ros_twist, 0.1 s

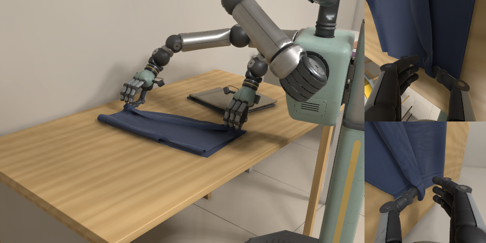R 740 56 52, 20 74 -65, 16 63 76, 31, tips 0 -25 145, 23 24 147, 0 23 147, -23 24 147. L 310 52 42, 14 52 -84, -23 -81 -54, 26, tips 0 23 145, 23 -21 147, 0 -21 147, -23 -21 147. Base. Camera -74 1610 721, 33 -86 -39, -92 -38 6

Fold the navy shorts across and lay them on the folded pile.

right_twist: {linear: {x: -0.019, y: -0.047, z: 0.013}, angular: {x: -0.03, y: 0.01, z: -0.01}}
right_gripper: {position: 0.036}
right_thumb: {thumb_x: 0.000, thumb_y: 0.014, thumb_z: 0.000}
right_index: {index_x: 0.000, index_y: -0.016, index_z: 0.000}
right_middle: {middle_x: 0.000, middle_y: -0.017, middle_z: 0.000}
right_ring: {ring_x: 0.000, ring_y: -0.017, ring_z: 0.000}
left_twist: {linear: {x: -0.013, y: -0.047, z: 0.017}, angular: {x: -0.18, y: 0.09, z: 0.00}}
left_gripper: {position: 0.032}
left_thumb: {thumb_x: 0.000, thumb_y: -0.017, thumb_z: 0.000}
left_index: {index_x: 0.000, index_y: 0.016, index_z: 0.000}
left_middle: {middle_x: 0.000, middle_y: 0.017, middle_z: 0.000}
left_ring: {ring_x: 0.000, ring_y: 0.000, ring_z: 0.000}
cmd_vel: {linear: {x: 0.000, y: 0.000}, angular: {z: 0.00}}
